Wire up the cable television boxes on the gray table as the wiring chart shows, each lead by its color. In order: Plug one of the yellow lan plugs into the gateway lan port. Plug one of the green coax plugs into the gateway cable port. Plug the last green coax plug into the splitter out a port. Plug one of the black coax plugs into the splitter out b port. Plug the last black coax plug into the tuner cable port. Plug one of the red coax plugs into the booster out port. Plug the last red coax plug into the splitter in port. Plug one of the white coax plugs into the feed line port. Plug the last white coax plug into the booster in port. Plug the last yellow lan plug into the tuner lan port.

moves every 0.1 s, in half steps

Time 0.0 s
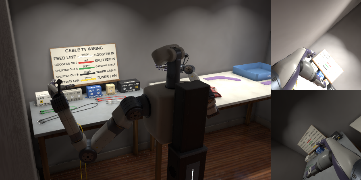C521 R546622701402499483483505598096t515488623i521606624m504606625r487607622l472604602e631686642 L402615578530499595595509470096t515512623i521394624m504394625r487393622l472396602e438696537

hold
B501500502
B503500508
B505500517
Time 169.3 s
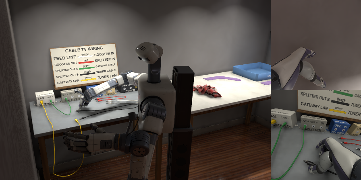C521 R393706697454589503491492599048t514504624i515590625m506543574r490540566l479539560e487649711 L451615450423499564563509577096t515512623i521394624m504394625r487393622l472396602e502696468

R499502510t499501499
R499502503500502500500
hold
Rt500501500
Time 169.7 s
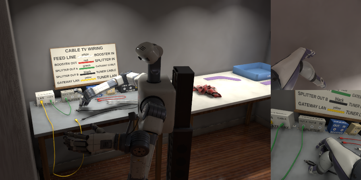C521 R393707698454589504494492599047t514504623i515590625m506543574r490540566l479539560e487649711 L451615450423499564563509577096t515512623i521394624m504394625r487393622l472396602e502696468

hold
R499504498t501503497i500494491
R498508492t502509490i501488483
R497512488499500498500t502511484i501489484
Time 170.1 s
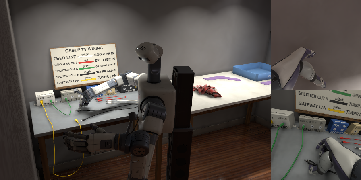C521 R393707697454589504494492599039t515508620i515582617m506543574r490540566l479539560e486650711 L451615450423499564563509577096t515512623i521394624m504394625r487393622l472396602e502696468

R495514487496500498500t501510486i501491491
R495512487493500500500t501509492i501490498
R496512486492500498500t501509497i502489499
R497510488492500498500t501510499i501495499
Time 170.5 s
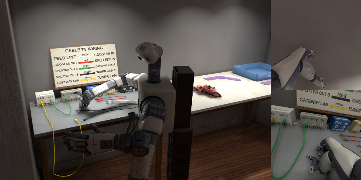C521 R392710694455589501494496600020t517521607i517569608m506543574r490540566l479539560e485651710 L451615450423499564563509577096t515512623i521394624m504394625r487393622l472396602e502696468

R497508488492500498500t500503500
R500506488t500499499i500498499m500500499r500500499l500500499
R501504490497500499500t500499500i500498501m501500500r500501500l500500499
R500502493t500502500r500501500l500501500
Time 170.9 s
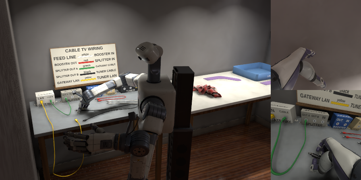C521 R392711692456590497494500600016t517524606i518567607m506543574r490540566l479539559e484651709 L451615450423499564563509577096t515512623i521394624m504394625r487393622l472396602e502696468

R500502493m500500501r500500501l500500501
R500502493t500501500i500498500r500499500
R500502493t500503499i500496498m500500499r500500498l500500499
R500502493t501500500i500499500m500501500r500500499l500500499
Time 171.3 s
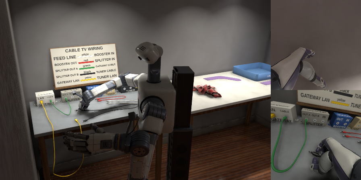C521 R392712690456590497494500600012t517527606i518564608m506543574r490540566l479539560e484652709 L451615450423499564563509577096t515512623i521394624m504394625r487393622l472396602e502696468

R500502493t501502500i500501500
R501500495m500500501r500500501l500500501
R501500497t500501500
hold
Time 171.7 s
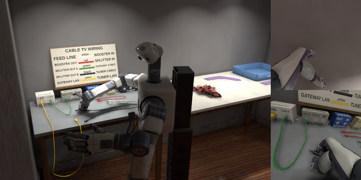C521 R392712689456590497494500600011t518529606i518565608m506544575r490540566l478539560e483652709 L451615450423499564563509577096t515512623i521394624m504394625r487393622l472396602e502696468

hold
hold
hold
hold
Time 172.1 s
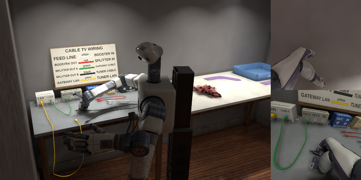C521 R392712689456590497494500600011t518529606i518565608m506543575r490540566l478539560e483652709 L451615450423499564563509577096t515512623i521394624m504394625r487393622l472396602e502696468

hold
hold
hold
hold
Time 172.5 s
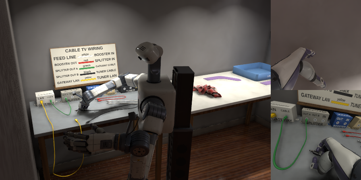C521 R392712689456590497494500600011t518529606i518565608m506543575r490540566l478539560e483652709 L451615450423499564563509577096t515512623i521394624m504394625r487393622l472396602e502696468

hold
hold
hold
hold
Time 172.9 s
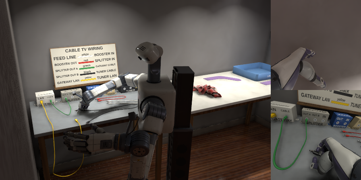C521 R392712689456590497494500600011t518529606i518565608m506543575r490540566l478539560e483652709 L451615450423499564563509577096t515512623i521394624m504394625r487393622l472396602e502696468

R499502503499504503500
R498504504499510503500
R498504504501510502500
R497506502500508500500
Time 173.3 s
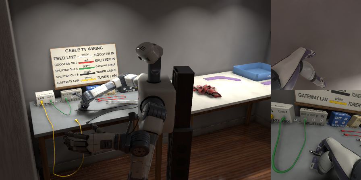C521 R392712690455589499499500600011t518529606i518565607m506543574r490540566l478539560e482653708 L451615450423499564563509577096t515512623i521394624m504394625r487393622l472396602e502696468

hold
hold
Rt500504501i500496501
hold
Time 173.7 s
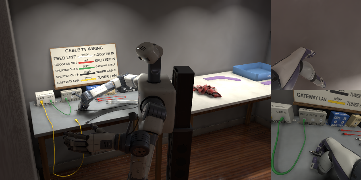C521 R392712690455589500501500600010t518529606i518564607m506543574r490540566l478539560e482653708 L451615450423499564563509577096t515512623i521394624m504394625r487393622l472396602e502696468

Ri501496500
R500506500t500503500i501495500
Ri500495500
Rt499502500i500495500
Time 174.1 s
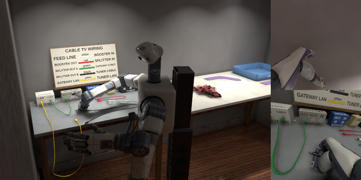C521 R392712690455589500501500600003t518533606i519559608m506543574r490540566l478539560e482653708 L451615450423499564563509577096t515512623i521394624m504394625r487393622l472396602e502696468

R500506500500500500500t499499499i500499499
Rt500503498i501497498m500500498r500500498l501500498
Rt500508496i501493496m500500497r500500497
Rt500509497i501492497m500500497l501500497
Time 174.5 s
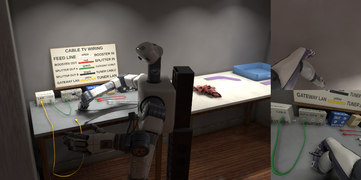C521 R392712690454589500501500600002t518533606i519558607m506543573r490540565l479539559e482653708 L451615450423499564563509577096t515512623i521394624m504394625r487393622l472396602e502696468

R500504500m500500497r500500497l501500497
Ri501492497m500500497r500500497
Rm500500497r500500497l501500498
Rt500508496m500500497r500500497l500500498
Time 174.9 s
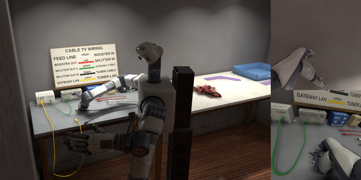C521 R392712690454589500501500600001t518534606i519556607m507544569r490540561l479539555e482653708 L451615450423499564563509577096t515512623i521394624m504394625r487393622l472396602e502696468

hold
Rm500500497r500501497l500500498
R498498501
R499484505m500500497l500501498
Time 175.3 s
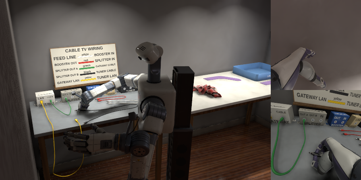C521 R392712690455589500501500600001t518534606i519557607m507544566r491541558l479539553e482653708 L451615450423499564563509577096t515512623i521394624m504394625r487393622l472396602e502696468

R493468516495506503500t500507497i501493497r499501498
R486456529487518505500t500504498i501496498m500501498
R482460540482532508500t501503499r499501499l500501499
R479470547475540510500r500502500
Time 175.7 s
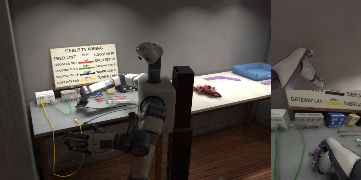C521 R389704696451587499513508599002t518534606i519557608m507544563r490542556l478541552e482651709 L451614450423499564563509577096t515512623i521394624m504394625r487393622l472396602e502696468

R477482548472544511500r500501500
R479488547472546511500t500504498
R479494544472546511500t500505497i501495497
R479496544472546511500t500504498i501496498l500501500
